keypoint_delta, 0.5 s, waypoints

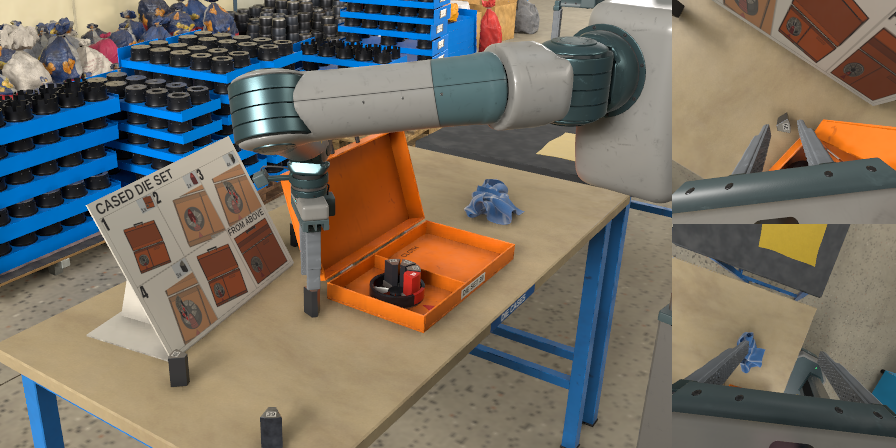R 588 429 1950, 0 100 0, 90 0 -43, 128. L -47 705 1364, 0 100 0, -21 0 98, 50. Base. Camera 1589, 0 40 92, 100 0 0

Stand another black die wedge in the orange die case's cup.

R500500500 L498528498500500500502500501 B500500500
